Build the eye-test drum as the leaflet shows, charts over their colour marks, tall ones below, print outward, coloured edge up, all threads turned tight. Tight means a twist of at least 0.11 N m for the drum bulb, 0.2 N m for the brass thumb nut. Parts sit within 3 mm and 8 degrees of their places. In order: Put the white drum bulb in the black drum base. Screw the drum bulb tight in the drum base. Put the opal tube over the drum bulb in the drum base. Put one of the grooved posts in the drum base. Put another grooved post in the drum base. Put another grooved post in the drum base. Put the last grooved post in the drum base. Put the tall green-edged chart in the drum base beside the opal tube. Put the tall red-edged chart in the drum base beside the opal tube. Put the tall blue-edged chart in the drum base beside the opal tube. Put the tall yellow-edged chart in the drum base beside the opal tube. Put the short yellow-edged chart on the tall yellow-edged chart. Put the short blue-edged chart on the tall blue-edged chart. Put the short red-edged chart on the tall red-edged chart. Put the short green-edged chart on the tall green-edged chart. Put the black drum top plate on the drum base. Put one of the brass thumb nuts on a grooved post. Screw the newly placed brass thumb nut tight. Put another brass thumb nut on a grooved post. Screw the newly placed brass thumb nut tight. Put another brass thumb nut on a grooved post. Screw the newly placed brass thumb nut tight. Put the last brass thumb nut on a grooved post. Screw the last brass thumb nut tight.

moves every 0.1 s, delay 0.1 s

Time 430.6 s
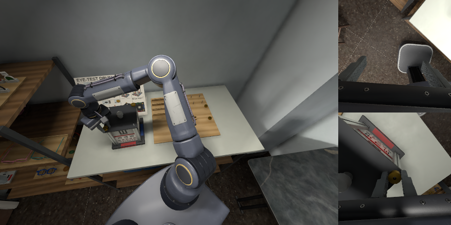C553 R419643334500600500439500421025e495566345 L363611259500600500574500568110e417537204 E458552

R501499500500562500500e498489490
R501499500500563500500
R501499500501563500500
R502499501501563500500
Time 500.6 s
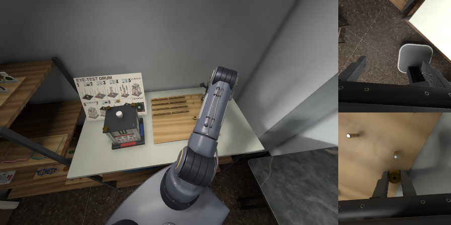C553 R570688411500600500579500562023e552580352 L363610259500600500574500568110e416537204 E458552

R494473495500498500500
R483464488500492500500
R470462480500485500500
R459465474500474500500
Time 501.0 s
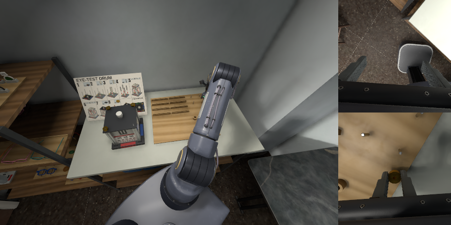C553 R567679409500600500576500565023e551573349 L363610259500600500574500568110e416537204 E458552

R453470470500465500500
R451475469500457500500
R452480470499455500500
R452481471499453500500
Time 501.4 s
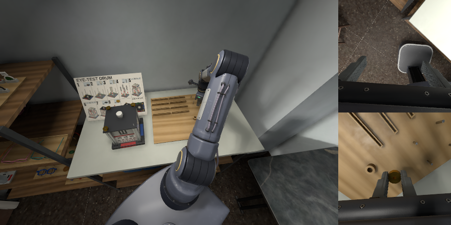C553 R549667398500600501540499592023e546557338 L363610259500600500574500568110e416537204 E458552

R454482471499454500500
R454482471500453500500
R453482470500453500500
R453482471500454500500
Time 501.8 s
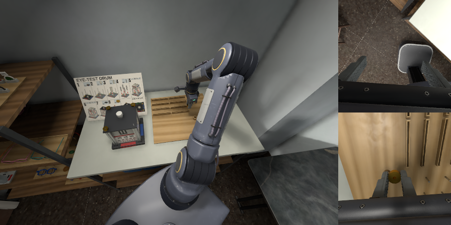C553 R530660387500600500473500596023e544549330 L363610259500600500574500568110e416537204 E458552

R453482471499454500500
R454482471499454500500
R454482471500453501500
R454483471500454501500
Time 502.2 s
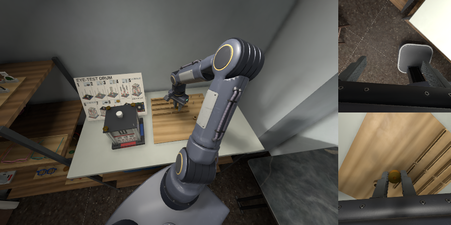C553 R510652375501600500419500559023e542544323 L363610259500600500574500568110e416537204 E458552

R454482471500454500500
R453482471499453500500
R454482471500453500500e495502504
R454483471500454500500
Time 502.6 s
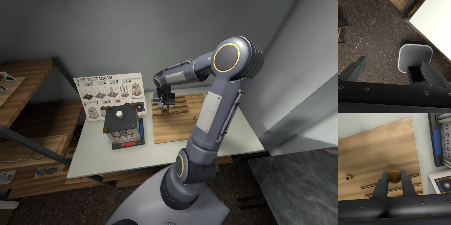C553 R491645363501600500400501496023e540542321 L363610259500600500574500568110e417537204 E458552

R452482470500454500500
R450481470499458500500
R450481469499464501500
R453486470500473501500
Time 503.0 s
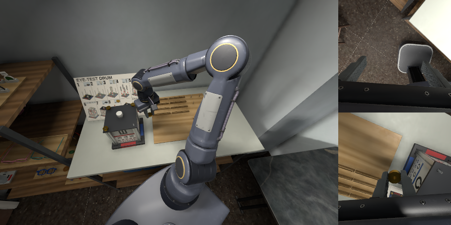C553 R471638352501600501422501437023e536543325 L363610259500600500574500568110e417537204 E458552

R461493475500484500500
R473503483500492500500
R484510490
R495509495
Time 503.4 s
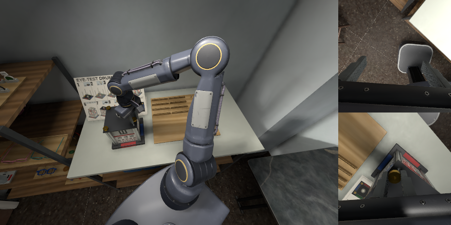C553 R455635341501600501443501418023e526546331 L363610259500600500574500568110e417537204 E458552

hold
hold
hold
hold
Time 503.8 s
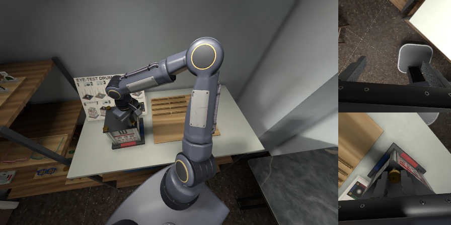C553 R453637340500600501443501418023e525547333 L363610259500600500574500568110e417537204 E458552

hold
R501500500
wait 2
R501499500
hold
R501500500
R502502499
R502503499
R502504499
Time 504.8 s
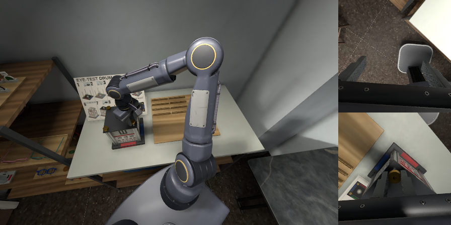C553 R453638340500600501443501418023e525547333 L363610259500600500574500568110e417537204 E458552

R501504500
R501504500
R501504500
R501505499
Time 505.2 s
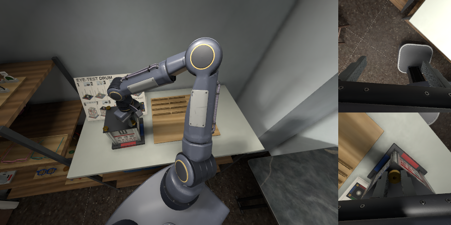C553 R453640341500600500443501418023e524548333 L363610259500600500574500568110e417537204 E458552

R501505499
R501504499
R501503499
hold
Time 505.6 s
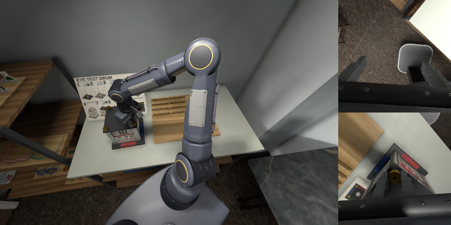C553 R454642341500600501443501418023e524549334 L363610259500600500574500568110e417537204 E458552

hold
R501500500
hold
hold
R501501500
hold
R501502500
R501499500
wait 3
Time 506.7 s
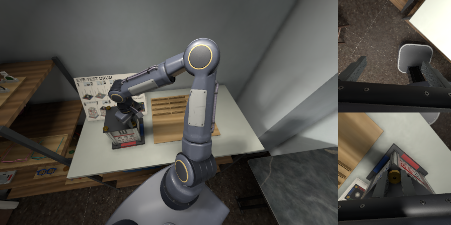C553 R453642340500600500443500418023e523549335 L363610259500600500574500568110e417537204 E458552

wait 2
R501500500500513500500
R501500500500528500500
R501501500500544500500
R501501500500553500500
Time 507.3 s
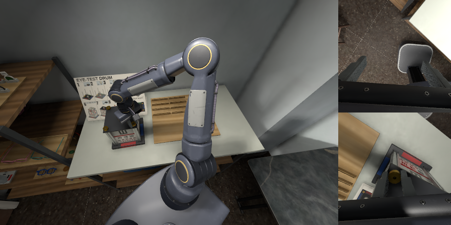C553 R453642341500600500425500434023e523548334 L363610259500600500574500568110e417537204 E458552

R501501500500559500500
R501501500500559500500
R501501500500560500500
R501501500500559500500
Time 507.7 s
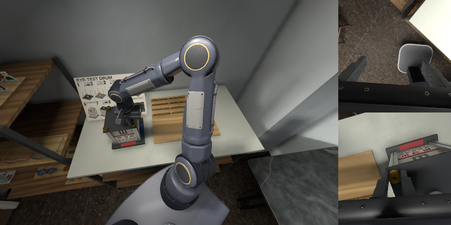C553 R453642341500600500400500510023e521545330 L363610259500600500574500568110e417537204 E458552

R501501500500561500500
R501501499500559500500
R501501499500559500500
R501501499500560500500
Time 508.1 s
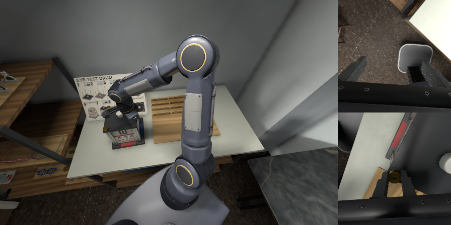C553 R453643341501600500441500581023e518543326 L363610259500600500574500568110e417537204 E458552

R501501499500560500500
R501501499500560500500
R501501499500559501500
R501501499500559501500
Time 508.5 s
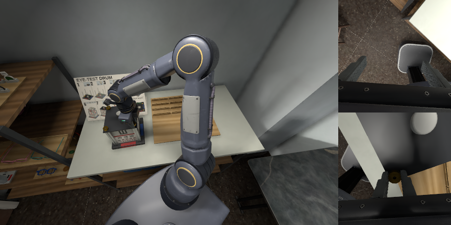C553 R453643341500600500521500598023e516541322 L363610259500600500574500568110e417537204 E458552

R501501499500560500500
R501501499500559500500
R501501499500560500500
R501501499500559500500
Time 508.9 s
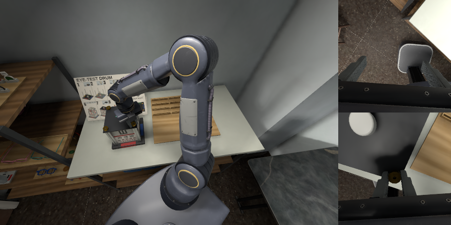C553 R453643341500600500587500549023e514539319 L363610259500600500574500568110e417537204 E458552

R501501499500560501500
R501501499500557501500
R501501499500546500500
R501501499500530500512
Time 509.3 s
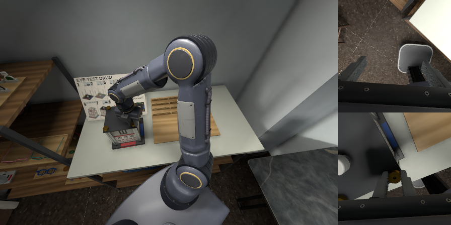C553 R453643341500600500595500470023e512538315 L363610259500600500574500568110e417537204 E458552

R501501499500504500500
R501501499500477500500
R501501499500456500500
R501501499500444500500
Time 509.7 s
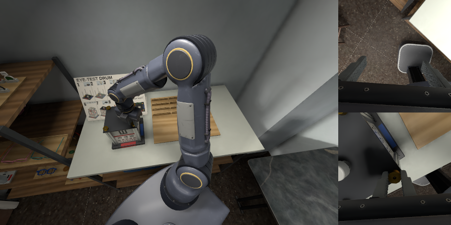C553 R453643341500600500597500474027e511537314 L363610259500600500574500568110e417537204 E458552

R501500499500438500500
R501499499500438500500e508505513
R501499500500439500500
R501499500500439500500
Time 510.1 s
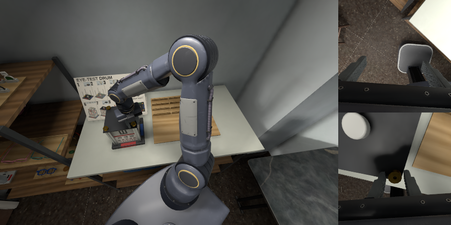C553 R453643340500600500582500557035e514539319 L363610259500600500574500568110e417537204 E458552

R501499499500439500500
R501499499500439500500
R501500500500438500500
R501500500501438500500
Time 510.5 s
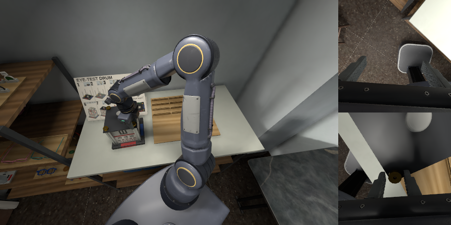C553 R453643340500600500508500600035e516541322 L363610259500600500574500568110e417537204 E458552

R501499499501439500500
R501499499500439500500
R501500500500438500500
R501500500500437500500
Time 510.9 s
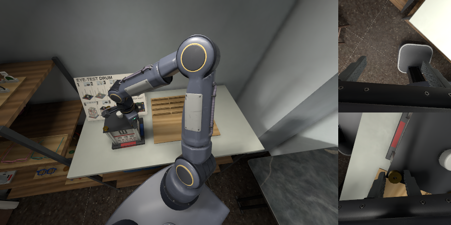C553 R453643340500600500430500571035e519543326 L363610259500600500574500568110e417537204 E458552

R501499499500438500500
R501499499500438500500
R501499500501439500500
R501500499500438500500
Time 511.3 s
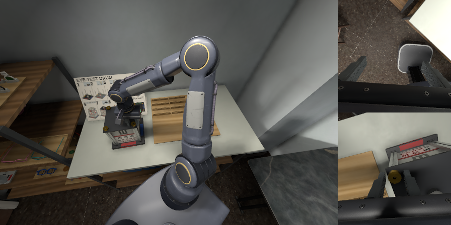C553 R453643340500600500400500491035e521545330 L363610259500600500574500568110e417537204 E458552

R501499499500437500500
R500499500500440500479
R501499500500452501500
R501500499500466500500
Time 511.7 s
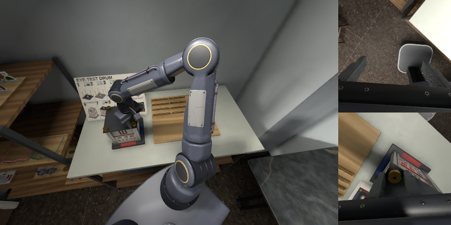C553 R453643340500600500441500419035e523548334 L363610259500600500574500568110e417537204 E458552

R501500499500482500500
hold
hold
hold
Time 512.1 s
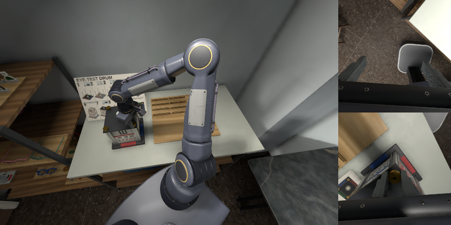C553 R453643340500600500462500408024e523549335 L363610259500600500574500568110e417537204 E458552

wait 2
R501499500500514500500
R501499500500530500500
R501499499500546500500
R501499499500556500500
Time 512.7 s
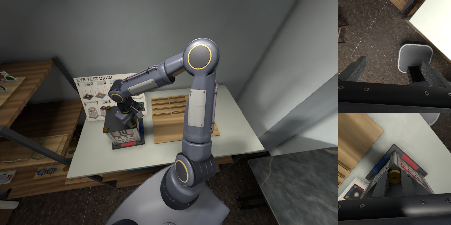C553 R453643340500600500438500422023e523549334 L363610259500600500574500568110e417537204 E458552

R501499499500560500500
R501499499500562500500
R501499499500562500500
R501500499500562500500e496496493
